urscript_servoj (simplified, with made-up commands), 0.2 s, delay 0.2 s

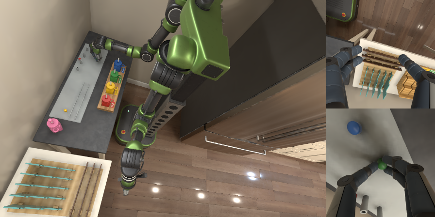R joints 2 5 80 -18 -53 -149, 544 -257 868, -5 3 -100, -90 44 6, 7, tips 0 -12 145, 12 12 147, -12 12 147. L joints 81 5 129 -14 -96 -165, 117 631 1151, 0 0 -100, -22 97 0, 70, tips 0 44 146, 12 -43 147, -12 -43 147. Torso joints 788. Base. Camera 213 655 2012, -24 -46 -85, -94 -13 33
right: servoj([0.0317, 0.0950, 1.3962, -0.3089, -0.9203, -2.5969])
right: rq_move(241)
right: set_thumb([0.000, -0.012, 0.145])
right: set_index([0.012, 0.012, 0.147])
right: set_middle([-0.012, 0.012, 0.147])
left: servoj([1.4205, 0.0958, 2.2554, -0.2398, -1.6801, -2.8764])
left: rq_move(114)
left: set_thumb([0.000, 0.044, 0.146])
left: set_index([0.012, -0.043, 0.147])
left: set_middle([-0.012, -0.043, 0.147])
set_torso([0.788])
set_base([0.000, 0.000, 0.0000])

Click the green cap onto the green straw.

right: servoj([-0.0049, 0.0361, 1.7357, -0.2878, -1.1995, -2.6459])
right: rq_move(255)
right: set_thumb([0.000, -0.005, 0.142])
right: set_index([0.012, 0.004, 0.144])
right: set_middle([-0.012, 0.006, 0.144])
left: servoj([1.4214, 0.0958, 2.2551, -0.2390, -1.6799, -2.8769])
left: rq_move(113)
